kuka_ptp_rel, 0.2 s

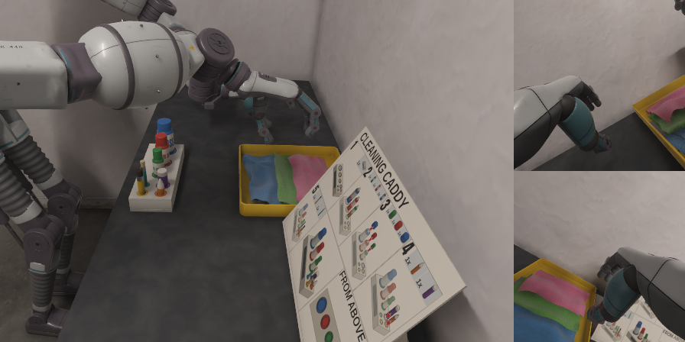R joints 78 58 -75 103 26 -52 65, 812 -295 202, 31 0 -95, 95 -2 31, 74, tips 21 11 153, 30 105 155, 6 106 154. L joints 72 31 -90 94 -28 -66 102, 826 25 104, 71 0 -70, -70 1 -71, 74, tips 21 -11 153, 30 -105 154, 6 -105 155. Torso joints 529. Base. Camera 686 -1106 611, 6 84 -54, 100 -4 6

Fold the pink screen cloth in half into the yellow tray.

R: PTP_REL {A1 0.05, A2 -0.65, A3 -0.12, A4 -1.43, A5 0.48, A6 0.53, A7 -0.72}
R: GRIP(70.1)
R: SET_thumb({thumb_x -0.1, thumb_y 4.3, thumb_z 0.0})
R: SET_index({index_x 0.0, index_y -2.6, index_z 0.0})
R: SET_middle({middle_x 0.0, middle_y -2.7, middle_z 0.0})
L: PTP_REL {A1 0.57, A2 -0.87, A3 0.43, A4 -0.68, A5 2.70, A6 0.48, A7 -1.44}
L: GRIP(69.0)
L: SET_thumb({thumb_x -0.1, thumb_y -4.7, thumb_z 0.0})
L: SET_index({index_x 0.1, index_y 3.2, index_z 0.0})
L: SET_middle({middle_x 0.0, middle_y 2.7, middle_z 0.0})
